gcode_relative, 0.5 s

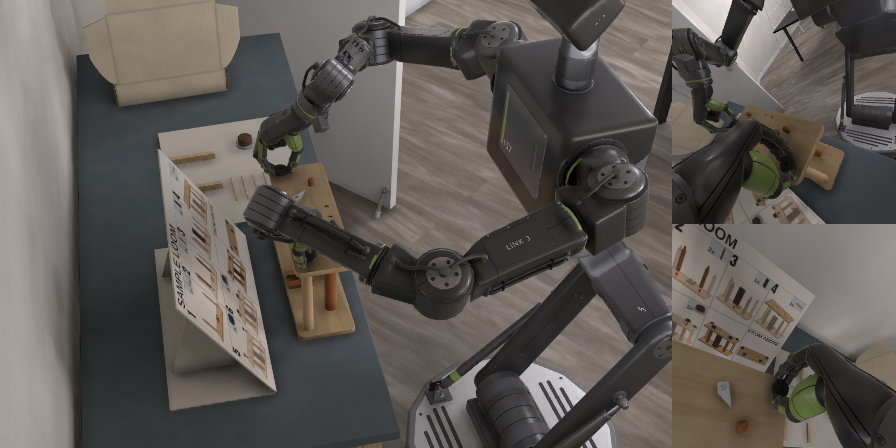R 485 -248 203, 0 1 -100, 96 -29 -1, 19, tips 14 30 124, 24 63 125, 6 64 125, -10 41 56, -22 41 51. L 499 8 205, 0 0 -100, 61 79 0, 19, tips 15 -30 124, 24 -63 125, 5 -64 125, -10 -41 57, -22 -41 51. Base. Camera 779 1195 1410, -20 -71 -68, -96 28 0

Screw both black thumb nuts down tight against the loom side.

T1 G91 G1 X0.2 Y0.2 Z0.0 A-0.1 B-0.1 C-1.3 S33.0
T1 M100 (thumb) -2.3 -20.8 4.8
T1 M100 (index) 0.7 14.2 2.1
T1 M100 (middle) 0.3 13.6 2.8
T1 M100 (ring) 0.1 -1.2 4.8
T1 M100 (little) 0.4 -1.6 3.2
T2 G91 G1 X0.2 Y0.4 Z0.2 A0.1 B-0.2 C-1.3 S29.0
T2 M100 (thumb) -0.4 18.9 4.2
T2 M100 (index) 1.3 -11.7 2.2
T2 M100 (middle) -0.1 -12.9 2.9
T2 M100 (ring) 0.1 0.2 1.4
T2 M100 (little) -0.2 0.3 1.2
